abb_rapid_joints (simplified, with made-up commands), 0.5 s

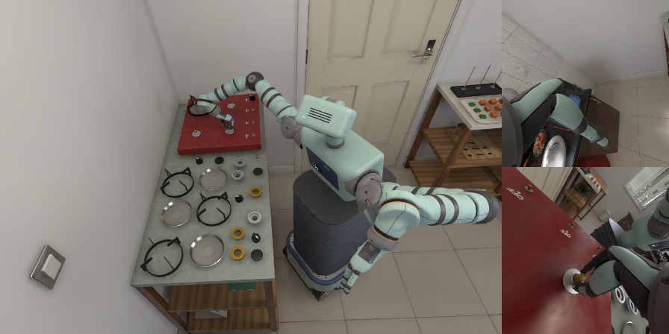R joints 40 115 -61 75 -92 127 -32, 269 -615 86, 0 0 -100, -73 69 0, 9, tips 13 25 104, 13 55 105, 6 37 62. L joints 62 134 -19 106 144 -93 59, 400 426 385, 0 0 -100, -97 -26 0, 81, tips 13 10 103, 18 -89 104, 3 -90 105. Torso joints 156. Base. Camera 715 585 1118, -28 -62 -73, -86 50 -9
T_ROB_R: MoveAbsJ [40.0,114.8,-61.5,75.5,-91.8,127.2,-31.9], v10, fine, tool0;
T_ROB_R: g_MoveTo 8.7;
T_ROB_R: Set_thumb [12.9,24.6,104.1];
T_ROB_R: Set_index [12.7,54.8,105.1];
T_ROB_R: Set_middle [5.7,36.9,61.7];
T_ROB_L: MoveAbsJ [61.9,133.7,-19.1,106.2,144.0,-93.5,58.9], v10, fine, tool0;
T_ROB_L: g_MoveTo 80.6;
T_ROB_L: Set_thumb [12.7,10.3,103.3];
T_ROB_L: Set_index [17.8,-89.0,104.3];
T_ROB_L: Set_middle [3.5,-89.5,105.2];
Set_torso [155.6];
Set_base [0.0,0.0,0.0];

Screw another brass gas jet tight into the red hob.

T_ROB_R: MoveAbsJ [43.7,121.3,-60.7,100.6,-116.6,114.7,-61.1], v300, fine, tool0;
T_ROB_R: g_MoveTo 8.3;
T_ROB_R: Set_index [12.7,54.7,105.0];
T_ROB_R: Set_middle [5.6,36.9,61.9];
T_ROB_L: MoveAbsJ [62.0,133.7,-19.3,106.4,144.0,-93.4,58.9], v10, fine, tool0;
Set_base [-0.1,-0.1,0.0];
